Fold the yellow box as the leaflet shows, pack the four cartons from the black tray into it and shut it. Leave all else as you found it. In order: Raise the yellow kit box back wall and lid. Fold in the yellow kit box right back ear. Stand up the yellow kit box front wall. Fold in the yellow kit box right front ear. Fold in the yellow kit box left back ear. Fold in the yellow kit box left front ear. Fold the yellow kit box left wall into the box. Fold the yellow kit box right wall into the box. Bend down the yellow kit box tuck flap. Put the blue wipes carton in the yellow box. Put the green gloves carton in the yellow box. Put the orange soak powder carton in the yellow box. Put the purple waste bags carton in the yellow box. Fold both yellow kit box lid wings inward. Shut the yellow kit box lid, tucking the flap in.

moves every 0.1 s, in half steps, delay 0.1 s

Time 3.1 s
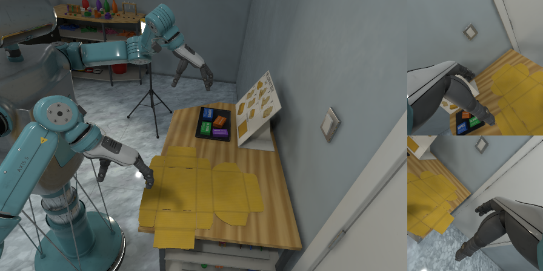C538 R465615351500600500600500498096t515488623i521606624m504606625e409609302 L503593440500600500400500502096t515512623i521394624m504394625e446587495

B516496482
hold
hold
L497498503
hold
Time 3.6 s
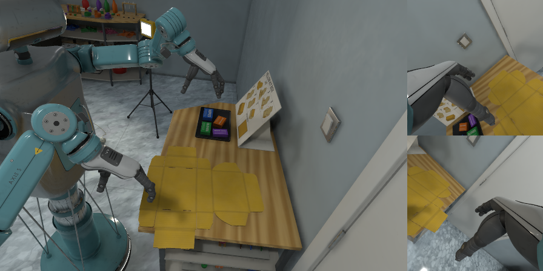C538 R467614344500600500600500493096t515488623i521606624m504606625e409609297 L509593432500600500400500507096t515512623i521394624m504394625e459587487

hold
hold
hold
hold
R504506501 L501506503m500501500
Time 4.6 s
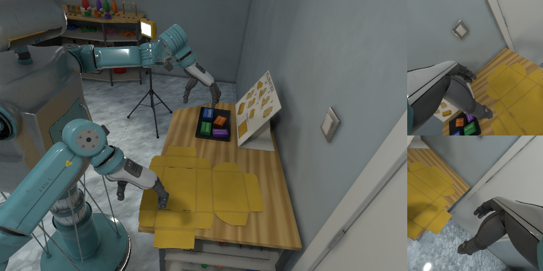C538 R476628348494600501600506495080t515499624i521594626m504595625e412611299 L509609440496600500400496505080t515501624i521406626m504406625e458592498

R554582522499498508500t500512500i500489500m500488500 L497594548500498506500t500488500i500511500m500512500e485556552
R553582524501498509500t500505500i500498500m500499500 L499596549500496506500t500495500i500502500m500502500
R555582525501498509500t501514499i500492499m500496499 L499596549501496509500t500486499i500508499m500504499
R555584525499496508500t500503500i500497500m500497500 L497596548501498509500t500497500i500503500m500503500
R553584524499496508500t500507500i500494500m500495500 L497596548500498506500t500493500i500506500
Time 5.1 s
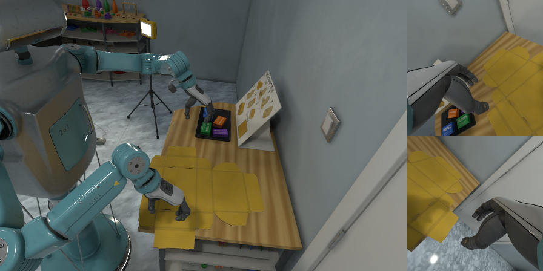C538 R490650354484599500599516498052t516515624i521581625m504584625e421621308 L508634452489599500401489502052t515485624i521419625m504417625e454607512

R553582524501498509500t499497500i500501500 L496596550500498506500t500503500i500499500
R553582524501498509500 L498596551500498506500i500499500
R554586522499498508500 L499596549500498506500
R552586520500498506500 L497598548502498507500
R546588513500498504500 L500598547502496507500
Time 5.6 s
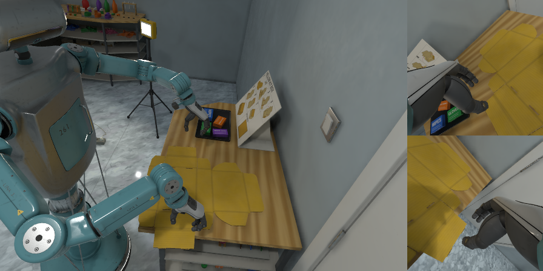C538 R504673361475597500597525500051t515514624i521580625m504580625e430629321 L507660466483599500401483501051t515486624i521420625m504420625e446620522

R538584508 L503600544500496506500
R525554503 L512602530
R513520500 L522596517
R505502498 L517560506500500500500
L506522502
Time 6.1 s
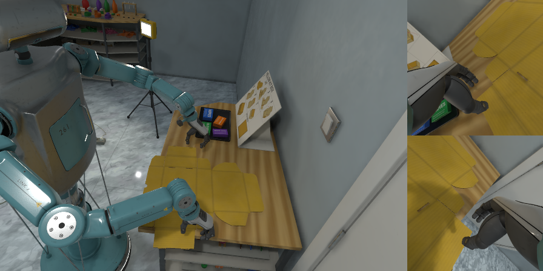C538 R511687362474596500596526501052t515514624i521581625m504580625e434633332 L510686474479598500402479499052t515486624i521420625m504420625e441629523

hold
hold
hold
hold
R504522500 L503518499
R506542500 L505538498
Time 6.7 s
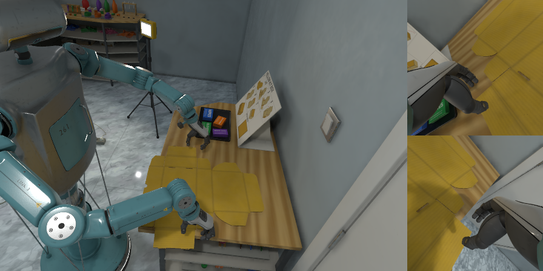C538 R511687362474597500597526501052t515514624i521581625m504580625e434633331 L510687474479598500402479499052t515486624i521420625m504420625e440630522

R502552501 L503550499
R492548499 L496544500
R466532500500502500500 L470526500500504500500
R444510501500506500500 L445514499499508502500
R432502498500508500500 L430514499501510503500e470500540
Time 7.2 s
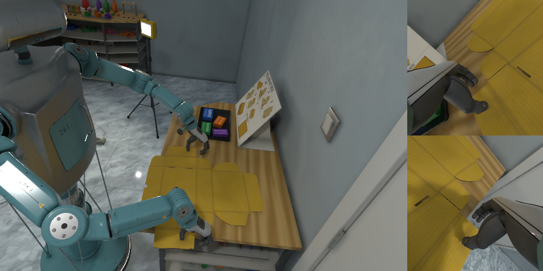C538 R509698362474597500597526500052t515514624i521581625m504580625e432637333 L509696474480598499402480500052t515486624i521419625m504420625e439634521

R430500499500508500500 L427514501502510505500
R430500499500506500500 L437514502502508505500i501503500
R434500501500506500500 L449514504i501504500
R446500501 L453514506i500505500
R461500502 L457512505
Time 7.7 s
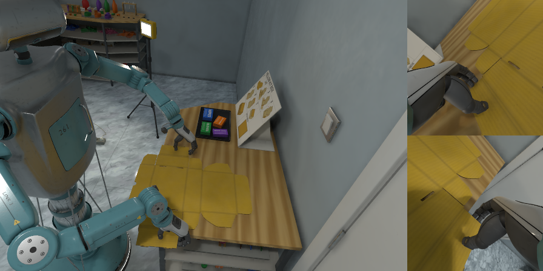C538 R491698362475597501597525494052t515514624i521581625m504580625e419641321 L495696474482598501402482506053t515486624i521417625m504420625e432634530

R469500503 L471512504i500505501
R471500502 L484512503i500505501
R483500500
hold
Li500506500
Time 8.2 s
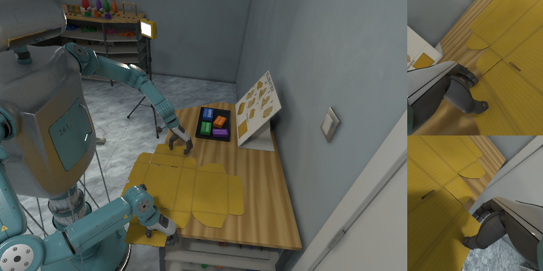C538 R482698362475597502597525494052t515514624i521581625m504580625e414642317 L490696474482598501402482507053t515486624i521418626m504420625e429634533

hold
R504496501502502501500t500497500i500502500m500503500 L491510501t500497500i500505499m500503500
R511478498507506503500t500491500i500508500m500509500 L488484491499504502500t500492500i500508499m500508500
R519460494516512504500t500489500i500511500m500511500 L485458477498508495500t500488500i500512500m500512500
R519464494521518506500 L476456461494512483500t500489500i500512500m500512500
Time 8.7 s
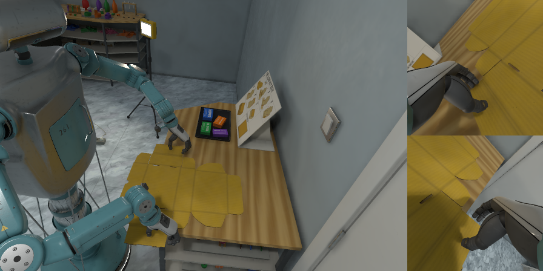C538 R484695362473596506596527492062t515509624i521585625m504586625e414642317 L488693473482598501402482509042t515482624i521425625m504425625e429634533

R515480499527522508500 L458476448492516476500t500491500i500506500m500505500
R512488502530524507500 L446492444491518473500t500498500i500505500m500505500
R511490504528524506500 L446494444489518472500t500498500
R509490504528524506500e494500493 L448496446489518472500i500502500m500501500e474522505
R509492504530524507500 L446498446491518473500t500492498i500505498m500503499e474524501
